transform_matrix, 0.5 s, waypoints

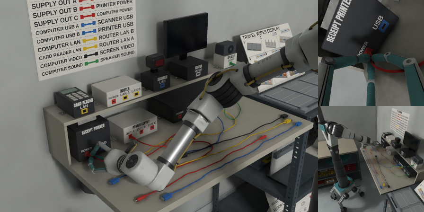R 763 -120 884, 84 -44 -33, -29 15 -94, 3, tips 0 -9 199, 6 4 199, -7 4 200. Base. Camera 107 860 1621, 35 -84 -42, -93 -38 -1
matrix: -0.465 -0.293 0.836 0.763 -0.885 0.148 -0.440 -0.120 0.005 -0.945 -0.328 0.884; gripper: 0.003; thumb: 0.000 -0.009 0.199; index: 0.006 0.004 0.199; middle: -0.007 0.004 0.200
base: 0.000 0.000 0.000

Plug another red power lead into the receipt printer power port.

matrix: -0.466 -0.220 0.857 0.765 -0.885 0.109 -0.453 -0.121 0.006 -0.969 -0.246 0.878; gripper: 0.000; thumb: 0.000 -0.009 0.201; index: 0.005 0.001 0.200; middle: -0.004 0.002 0.198
